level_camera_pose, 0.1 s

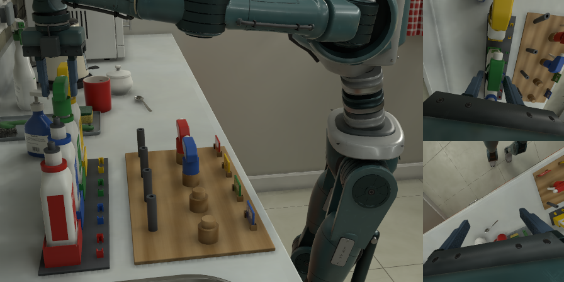R 6 251 1557, 0 100 0, -14 0 -99, 110. L -300 334 1070, 0 100 1, 100 0 3, 44. Base. Camera 569, 0 38 92, 100 0 0
R501563639500600500486500401110 L425583518500600501600500503044 B500500500

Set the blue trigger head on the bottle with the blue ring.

L425582518
